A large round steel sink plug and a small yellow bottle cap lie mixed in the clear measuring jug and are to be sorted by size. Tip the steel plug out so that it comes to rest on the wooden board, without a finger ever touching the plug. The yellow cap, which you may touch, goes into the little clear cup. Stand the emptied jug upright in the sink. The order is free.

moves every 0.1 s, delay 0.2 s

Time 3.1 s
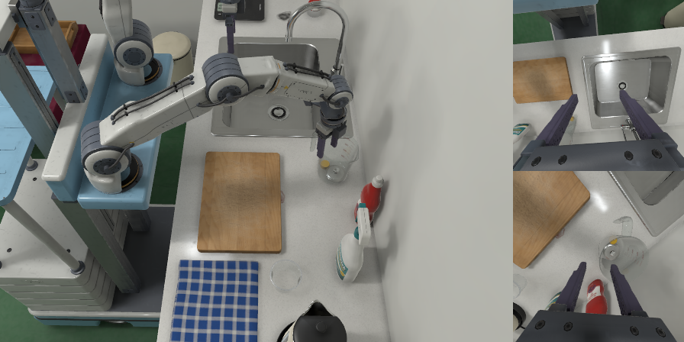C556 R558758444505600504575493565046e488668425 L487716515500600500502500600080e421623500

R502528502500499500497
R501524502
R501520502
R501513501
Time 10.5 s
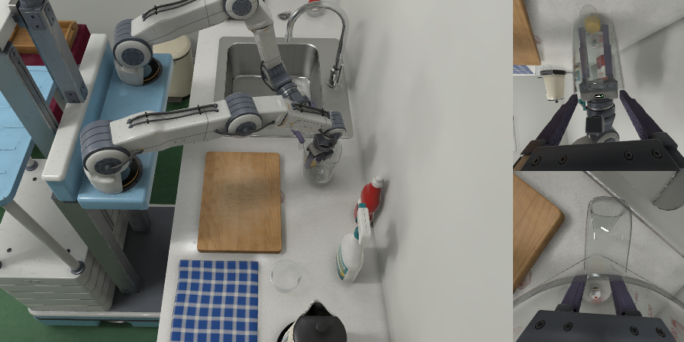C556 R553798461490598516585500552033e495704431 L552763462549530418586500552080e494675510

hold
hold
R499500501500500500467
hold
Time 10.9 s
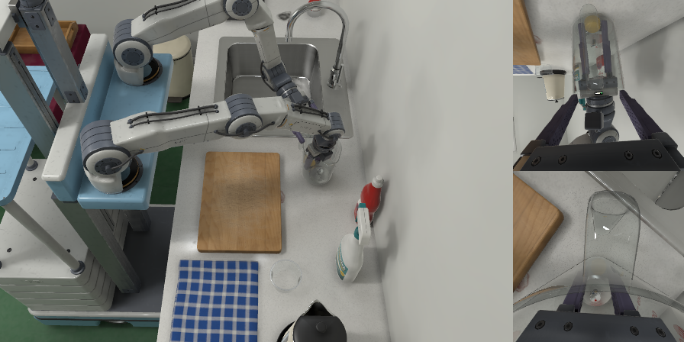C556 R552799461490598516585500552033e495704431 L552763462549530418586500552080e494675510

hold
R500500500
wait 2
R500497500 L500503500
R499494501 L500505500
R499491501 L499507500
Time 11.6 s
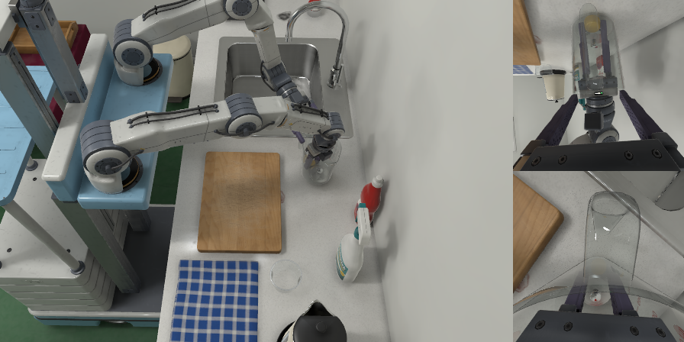C556 R552799461490598516585500552030e495704431 L552763462549530418586500552080e494675510

R500488501 L498508500
R502487501 L498509500
R503485501
R503485501 L498511500
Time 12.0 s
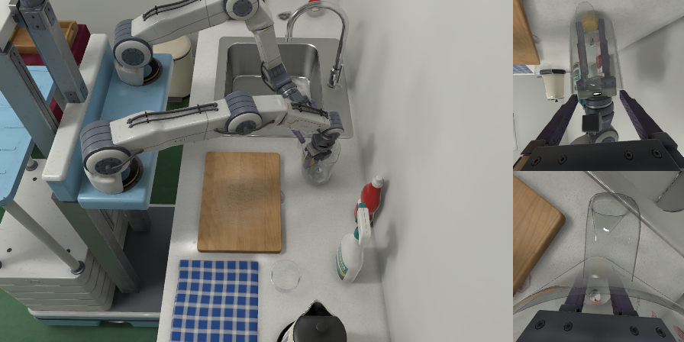C556 R551799461490598516585501552030e495703432 L552763462550529418586500552080e494676511

R503485501
R502485500
R502485500
R502484500
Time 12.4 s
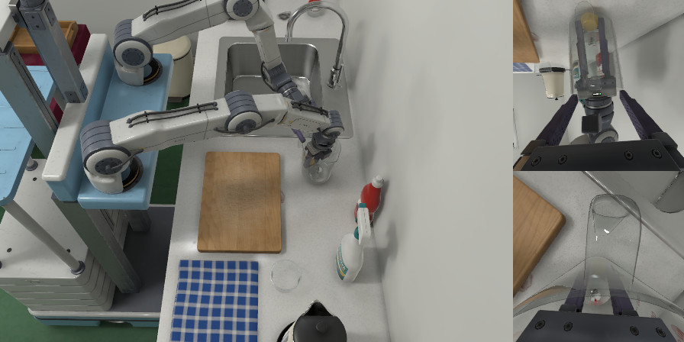C556 R551798461490598516585500552030e495702432 L552762462550527418586500552080e494676511

hold
R503484500
hold
hold
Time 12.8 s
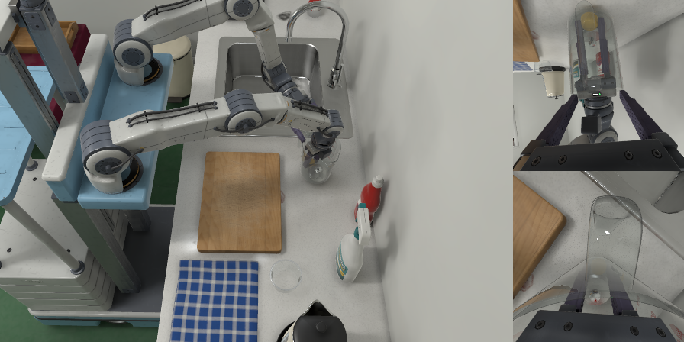C556 R551797461490598516585501552030e495701432 L552761462549526417586500551080e494676511

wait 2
R503485501
R503484501
hold
R503483500
hold
R503483500
hold
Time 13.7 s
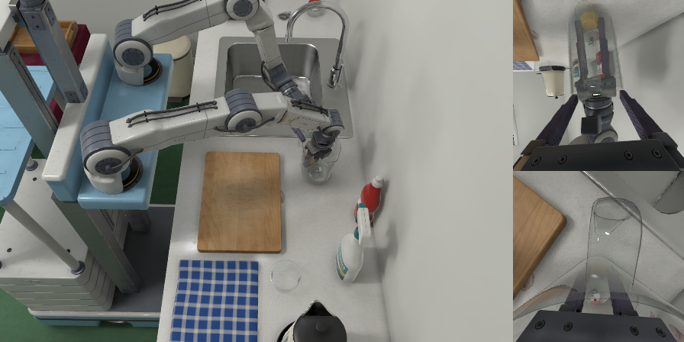C556 R551797461490598515585501552030e495701432 L552761462549526417586500551080e494676511

hold
hold
R503483500
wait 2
L497517500506499503500
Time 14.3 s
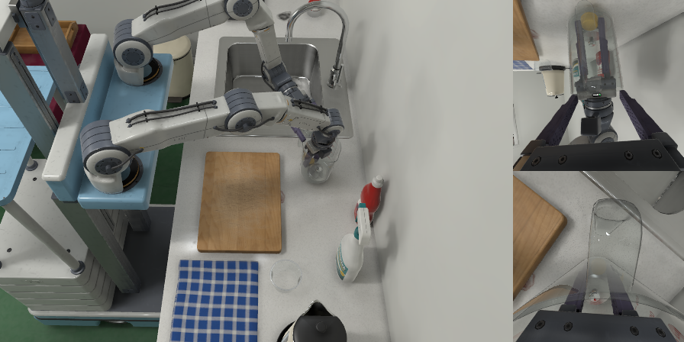C556 R551796461490598515585501552030e495700432 L552761462549526417586501551080e494676511

hold
R503483500
hold
hold
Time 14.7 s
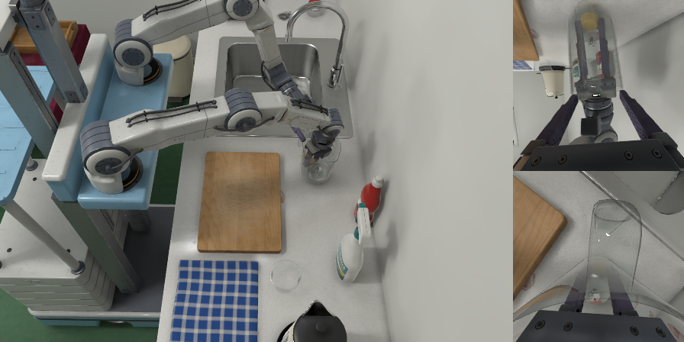C556 R551796461490598515585501552030e495700432 L552761462550526417586501552080e494676511

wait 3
R503483500
hold
hold
R504472499
hold
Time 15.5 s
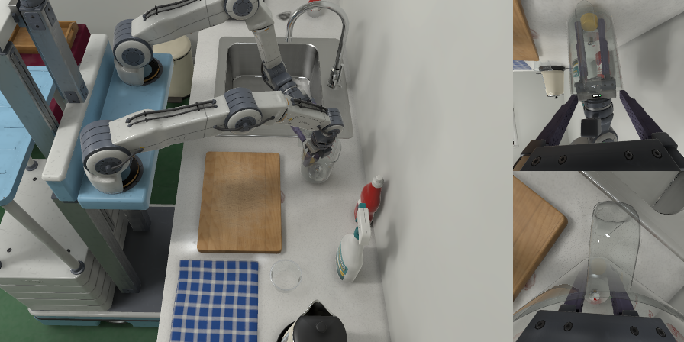C556 R551796461490598515585501552031e495700432 L552761462550526417586500552080e494675511

R504474500
R500497500
R496515499
hold
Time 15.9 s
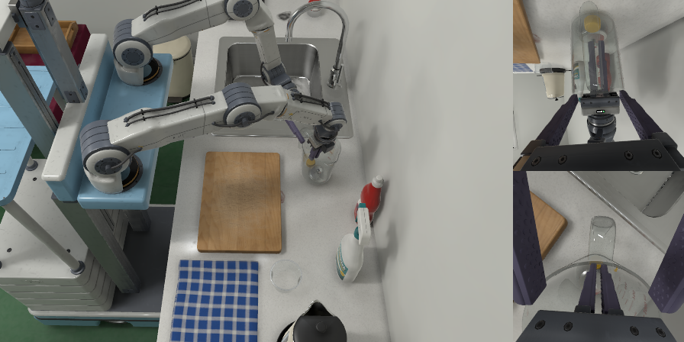C556 R553788462492598517585498552000e495694431 L552763462550528418586500552080e495676511

hold
hold
R501500500500500500500 L501501500500500500500
hold
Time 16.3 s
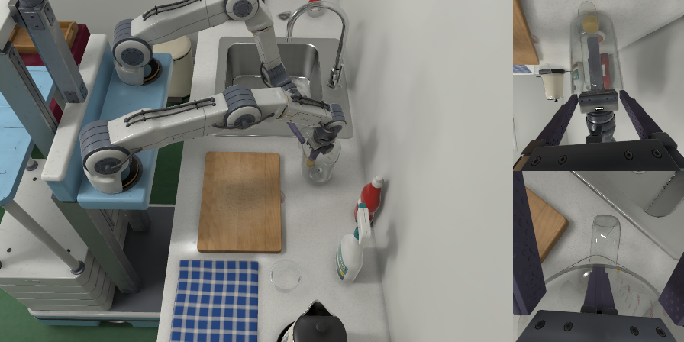C556 R552791462490598517585500552000e495697431 L552763462550528418585499552080e495676511

hold
hold
hold
R501497497500500500537
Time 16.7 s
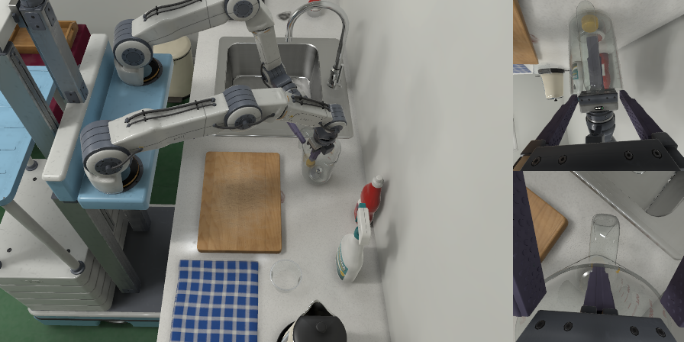C556 R552791462490598517585500552000e495697431 L552763462551527418585499552080e495676511

R502493494
R504490492
R504490492
R503493495
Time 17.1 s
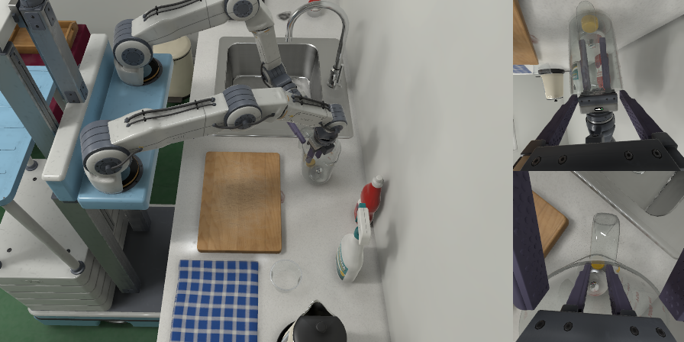C556 R553790461491598517585499552037e495696431 L552763462550528418585499552080e495676511

hold
hold
hold
R498509502 L499501500
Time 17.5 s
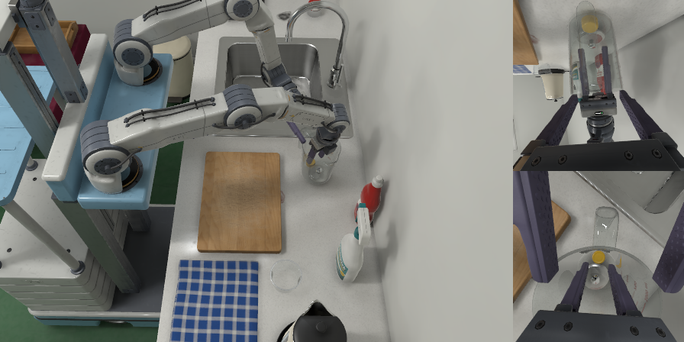C556 R554787459491598517585499552037e495695430 L552763462550528418585499552080e495676511

R497518505500501501500
R496525506
R497525506500501500500
R498522504
R499519502500500500497
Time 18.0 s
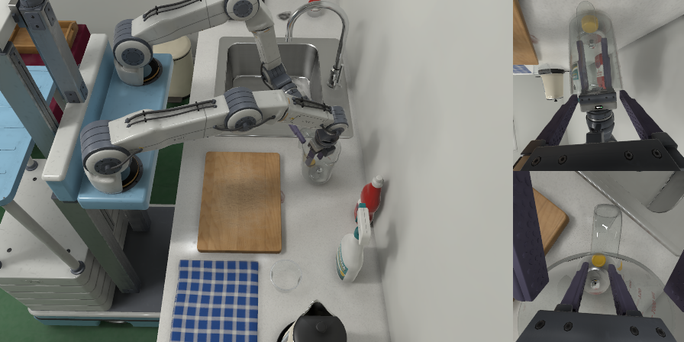C556 R553792460490598517586500552037e495699430 L552763463550528418585499552080e495676511

R499511502500500500500
hold
hold
R500500501
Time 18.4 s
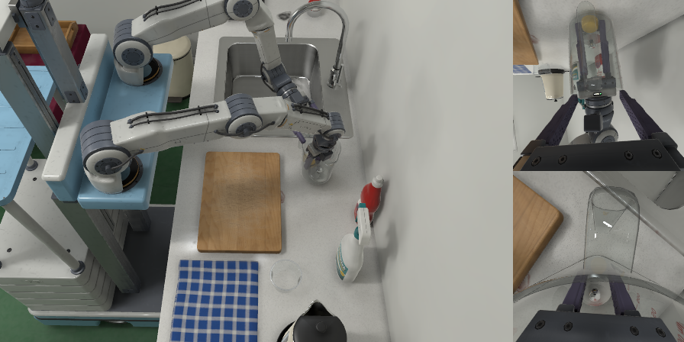C556 R552799461490598516586500551034e495705431 L552763463550528418585499552080e495676511

hold
R500500500500500500466
hold
R500500500
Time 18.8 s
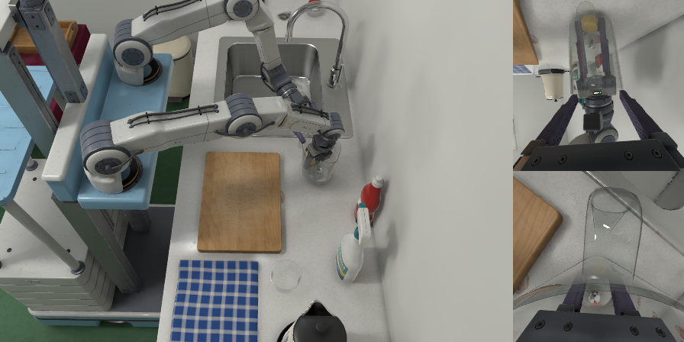C556 R552799461490598516586500551034e495704431 L552763463550528418585499552080e495676511

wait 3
R500497500 L499503499
R500494500 L499505499
R500491500 L499508500
R500489501 L499510500
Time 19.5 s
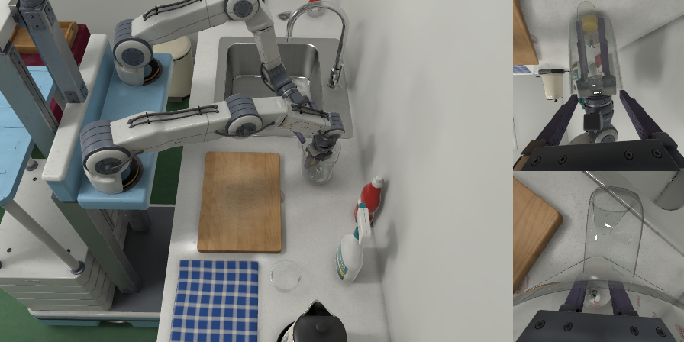C556 R552799461490598517586500551030e495705431 L552763463550528418585499552080e495676511

R501487501 L500511501
R502485502
R502484502
R502483502 L500512500
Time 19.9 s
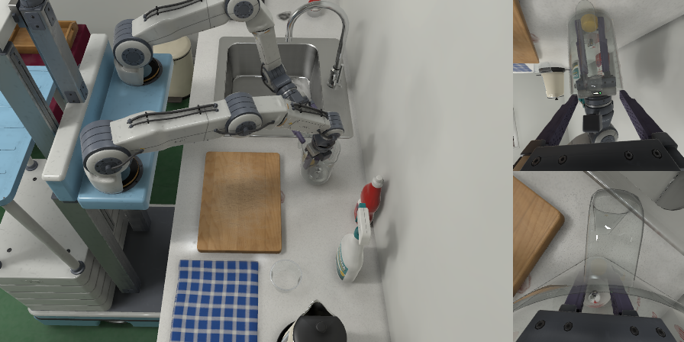C556 R551799461490598516586501551030e495703432 L552763462550526417586500552080e495677511

hold
R504483501
R504483501
R504482501
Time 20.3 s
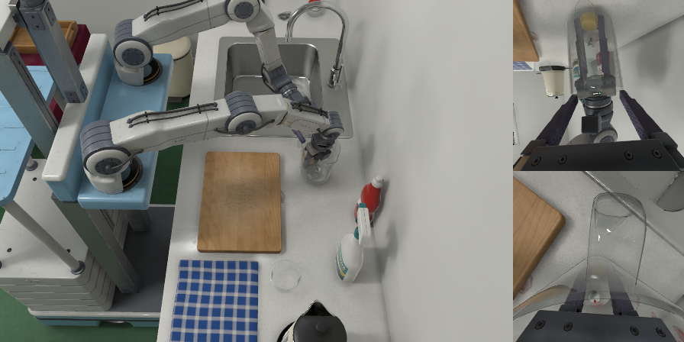C556 R551798461489598516586501551030e495703432 L552762462550525417586501551080e495678511

hold
hold
hold
hold
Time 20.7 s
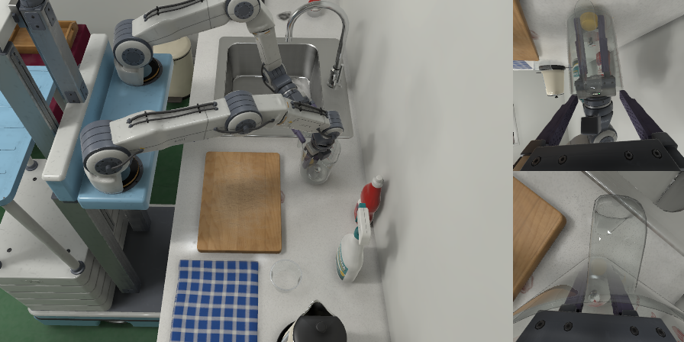C556 R551798461489598516586501551030e495702432 L552762462550524417586501551080e495678511

R505482501
hold
hold
R505482501
R505481501
L499515501
hold
R505481501
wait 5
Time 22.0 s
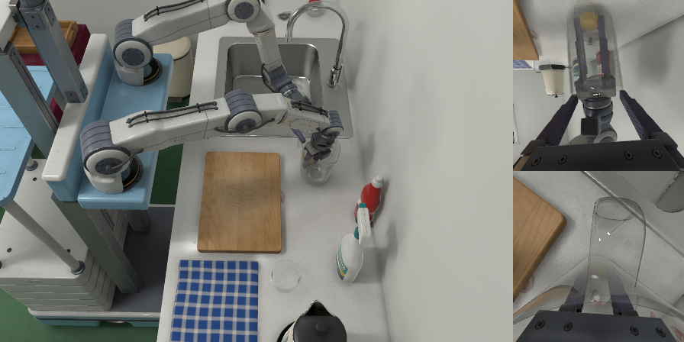C556 R551798461489598515586501551030e495702432 L552762462550524416586501551080e495678511

R505480501
hold
hold
R505480501
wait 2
R505480501
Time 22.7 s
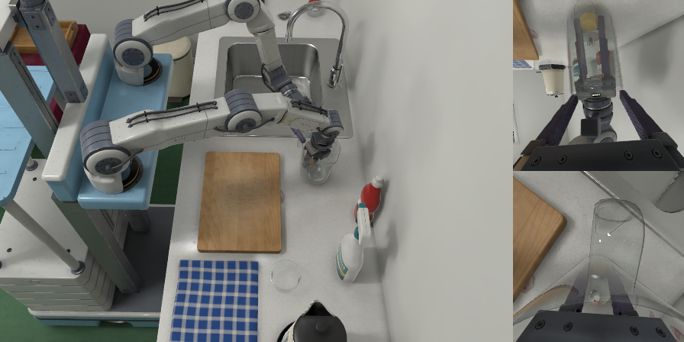C556 R551797461489598515586501551030e495701432 L552762462550524416586502551080e495678511

hold
R505480501
hold
R505481501
hold
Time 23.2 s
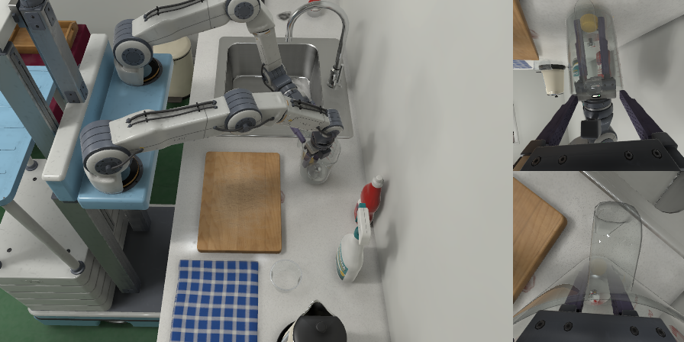C556 R551796461490598515586501551030e495701432 L552762462550524417586501551080e495678511

hold
R501500500
R501500500
hold
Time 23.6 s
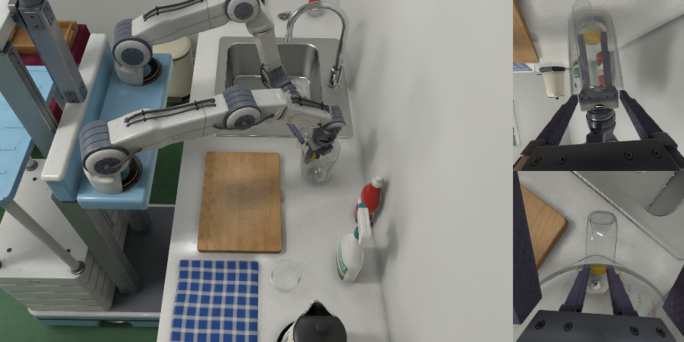C556 R552792462490598517586500551030e495698431 L552763462550525417586499551080e495678511

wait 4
R502501500
hold
hold
hold
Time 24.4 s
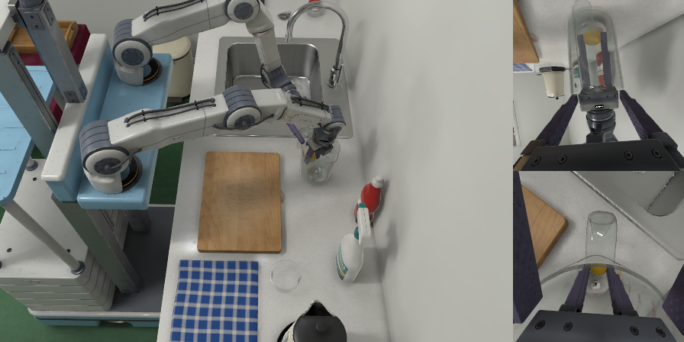C556 R552792462490598517586500551030e495698431 L552763462550525417586499551080e495678511

R501486500 L501504502
R501470501 L500496503
R501451501 L499488503
R500441500 L498481504
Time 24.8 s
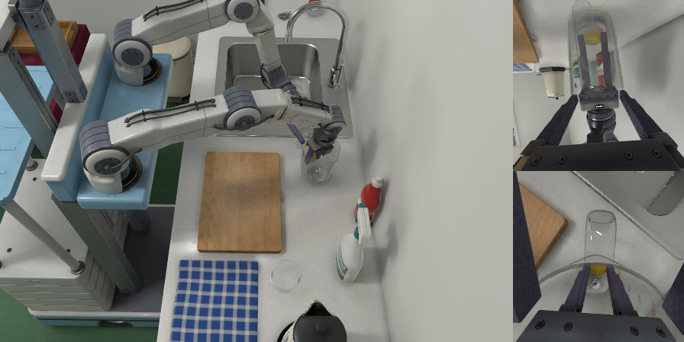C556 R552791461490598516586500551030e495698431 L552763462550525417586499551080e495678511

R499435496 L494482510
R497437489 L490488517
R493450472499500500500 L486496522501500501500
R489465454 L484501523502500501493
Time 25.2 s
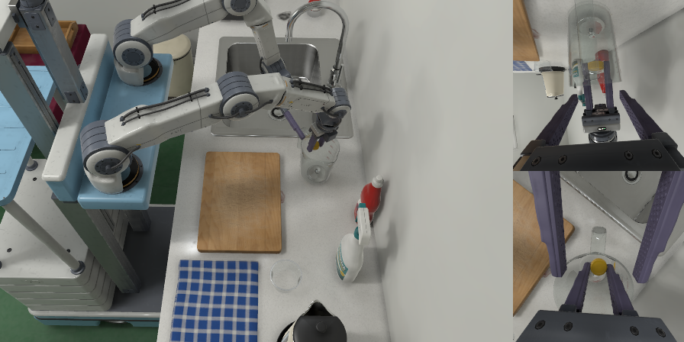C556 R552773461491598517586500551030e493684431 L551758464550528418585499552080e493672512

R486481440499500500500 L487509519504500503500
R485489434499500500500 L492514512507500504494
R484495433 L497517505509500506500
R484498432 L499518500510500506494
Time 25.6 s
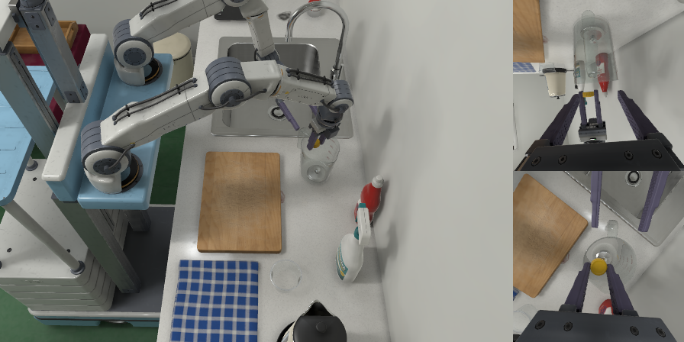C556 R549758448491598516586500551030e488668423 L546758471550531419585499552073e490669517

R484500433498500500500 L501519497510499506500
R484501433 L502518496509499506489
R485501433498500499500 L503518494507499505500
R485503433 L504516493505500503500
